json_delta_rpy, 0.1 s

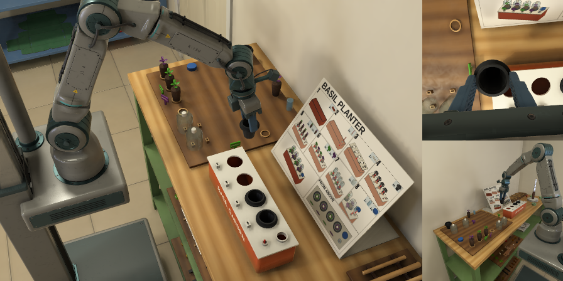R 545 -140 201, 17 1 -98, 1 -100 0, 47. Base. Camera 112 -1039 1174, 23 65 -73, 94 -35 -1

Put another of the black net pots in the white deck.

{"arm": {"position": {"x": -11.1, "y": -20.7, "z": -3.1}, "grip": 0.38}}
